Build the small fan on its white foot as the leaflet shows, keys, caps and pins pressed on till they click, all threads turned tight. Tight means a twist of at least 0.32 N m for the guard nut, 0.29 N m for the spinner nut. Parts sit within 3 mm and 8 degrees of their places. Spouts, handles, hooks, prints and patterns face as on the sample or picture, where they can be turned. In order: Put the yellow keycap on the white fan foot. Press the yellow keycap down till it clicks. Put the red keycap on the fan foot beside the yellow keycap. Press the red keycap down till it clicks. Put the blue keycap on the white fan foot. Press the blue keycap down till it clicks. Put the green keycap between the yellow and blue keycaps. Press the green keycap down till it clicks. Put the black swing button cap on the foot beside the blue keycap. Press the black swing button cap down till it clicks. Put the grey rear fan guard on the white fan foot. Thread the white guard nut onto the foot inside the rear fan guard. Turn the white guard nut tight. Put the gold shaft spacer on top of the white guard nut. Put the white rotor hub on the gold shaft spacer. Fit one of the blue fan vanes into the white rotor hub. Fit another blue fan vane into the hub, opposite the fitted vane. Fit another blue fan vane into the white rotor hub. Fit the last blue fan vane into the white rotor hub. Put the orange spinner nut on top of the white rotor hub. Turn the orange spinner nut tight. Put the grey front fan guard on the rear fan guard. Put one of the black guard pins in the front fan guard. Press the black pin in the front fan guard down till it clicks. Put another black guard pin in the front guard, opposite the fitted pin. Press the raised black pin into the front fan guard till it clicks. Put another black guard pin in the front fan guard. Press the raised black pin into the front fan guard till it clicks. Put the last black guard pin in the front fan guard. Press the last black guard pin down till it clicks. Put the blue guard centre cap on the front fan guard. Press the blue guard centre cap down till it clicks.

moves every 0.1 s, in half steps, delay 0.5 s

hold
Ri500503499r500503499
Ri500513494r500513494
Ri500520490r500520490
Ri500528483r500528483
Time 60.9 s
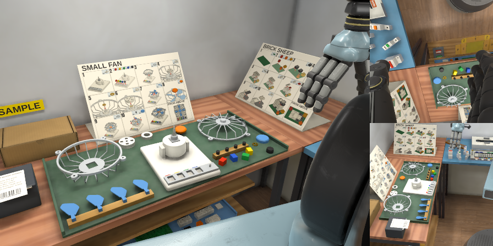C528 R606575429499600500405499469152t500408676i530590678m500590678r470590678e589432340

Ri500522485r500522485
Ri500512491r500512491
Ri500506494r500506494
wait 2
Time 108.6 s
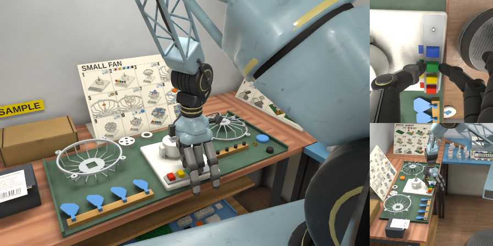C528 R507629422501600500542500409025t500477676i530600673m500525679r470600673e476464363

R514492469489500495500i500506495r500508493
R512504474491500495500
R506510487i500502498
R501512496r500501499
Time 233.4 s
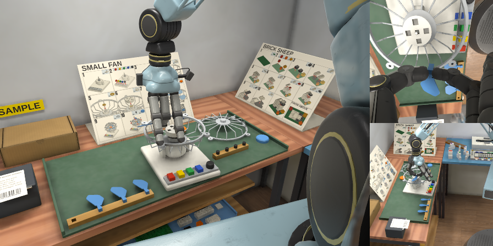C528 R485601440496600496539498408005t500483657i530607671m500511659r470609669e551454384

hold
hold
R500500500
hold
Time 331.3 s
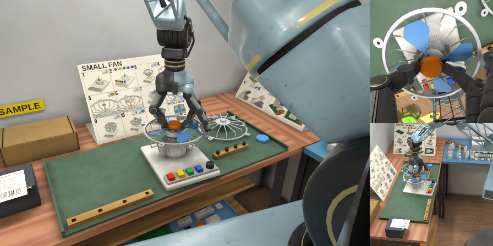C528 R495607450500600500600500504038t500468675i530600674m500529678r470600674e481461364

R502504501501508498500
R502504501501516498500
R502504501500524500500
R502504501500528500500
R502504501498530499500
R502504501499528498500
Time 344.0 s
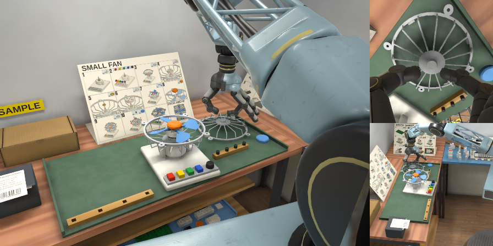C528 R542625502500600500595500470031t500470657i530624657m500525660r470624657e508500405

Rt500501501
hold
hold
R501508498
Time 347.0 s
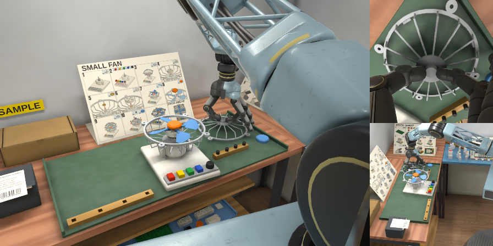C528 R542632501500600500595500470016t500479657i530608669m500518659r470608670e508504407

R478406477499494502500
R466404462500492500500i500499500r500497501e470426455
R456412451498492499500r500496501
R443424441498492499500
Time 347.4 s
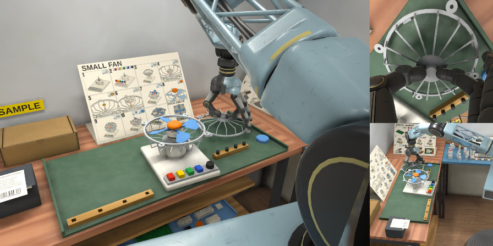C528 R542626501500600500596500470015t500479657i530599675m500518660r470601674e508501405

R437436433498492499500i500498501r500498501
R433450425498492499500
R428462421498492499500
R426472419498492499500
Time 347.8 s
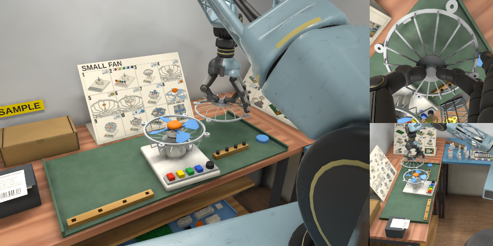C528 R537608495500600501597500475015t500479657i530597676m500518660r470597675e504487398

R427480419498492499500e458454431
R425486418498492501500e460458431
R425490418498492501500
R429496424498492499500
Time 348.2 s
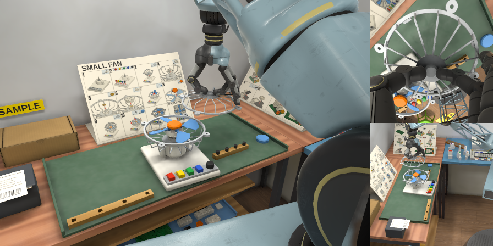C528 R524595481500600501598500480015t500479657i530595676m500518660r470595676e496472385

R438504431498492499500
R451516447
R467526465500496500500
R484526483
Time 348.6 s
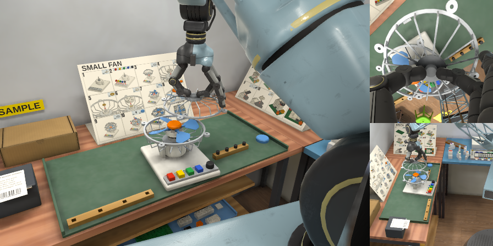C528 R508591464500600500599500486015t500479657i530595676m500518660r470594676e488461370

R494520492
R501510498
hold
hold
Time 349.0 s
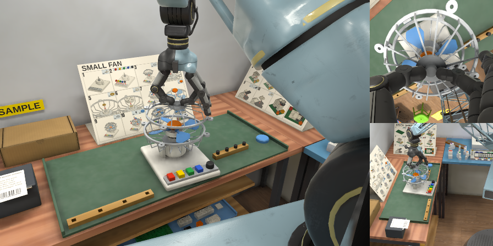C528 R497593452500600500600500490015t500479657i530595676m500518660r470594676e483455359

hold
R500504500
R500508500500498500500
R500516500
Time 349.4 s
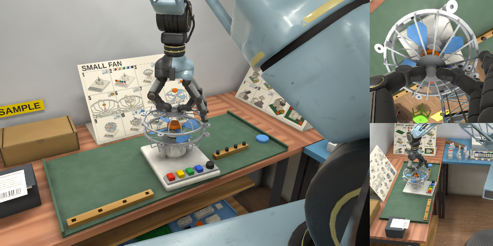C528 R495597450500600500600500491015t500479657i530595676m500518660r470594676e481456359

R502522501
R500524500
R500522500
R501514498
R501508498
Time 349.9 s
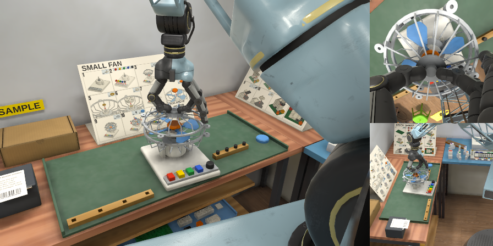C528 R495598450500600500600500492015t500479657i530595676m500518660r470594676e481457359

R500502500
hold
hold
R501500502500498500500
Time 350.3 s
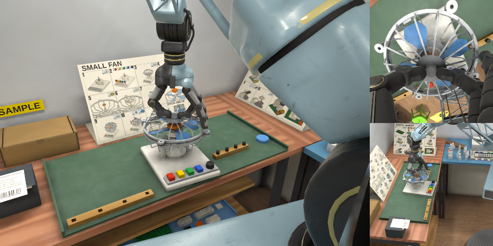C528 R495603450500600500600500492015t500479657i530595676m500518660r470594676e480459361

hold
hold
hold
Rt500508496m500486493
R500498500t500500499m500499500
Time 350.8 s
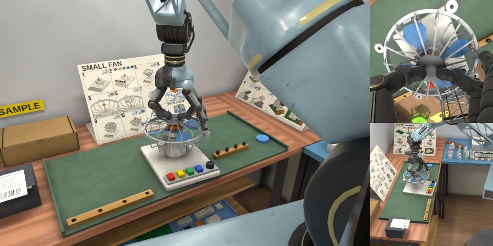C528 R495604450500600500600500492015t500479658i530595676m500518660r470594676e480459362

Rt500499500m500501500
R500498500t500499500
R500498500t500499500m500501500
Rt500499500
Rt500495500m500504500
Rt500496500m500504499
Ri500506497r500506497
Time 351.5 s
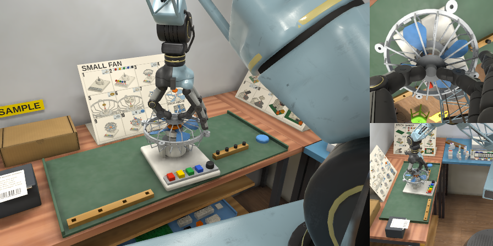C528 R495604450500600500600500493018t500478658i530595676m500520660r470594676e481459362

R500498500i500517491m500501500r500516491
R500486500i500519489r500520489
R502472501t500503500i500523483m500499500r500525483
R504454499500506500500t500501500m500499500e500484479
R513444498498516499500t500505498i500508494m500493497r500507494
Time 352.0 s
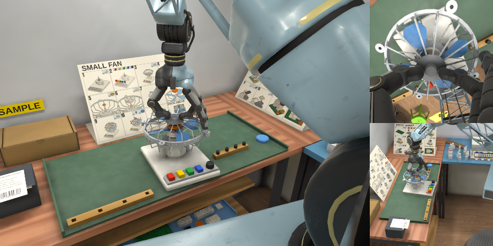C528 R495603450500600500600500493025t500474658i530595677m500523660r470595676e481459362

R536448498496534499500t500501500i500505496m500499500r500503497
R565462501494550498500i500501499m500498500
R585486503492560500500t500506498i500498502m500491496r500497503
R590504500492560500500t500500501i500501499m500500501r500501499
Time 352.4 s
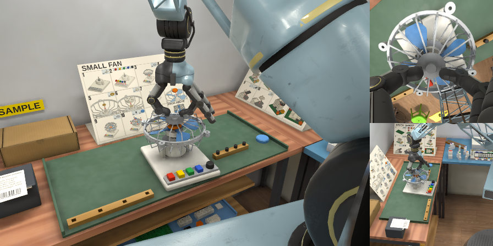C528 R495600450500600500600500493025t500475657i530617663m500523660r470619662e481458361

R590522500492560500500t500501500m500498500r500500499
R584534500491560501500t500499502m500504503
R575550502493562502500i500504497r500503497e506544554
R565564501493562502500r500503497
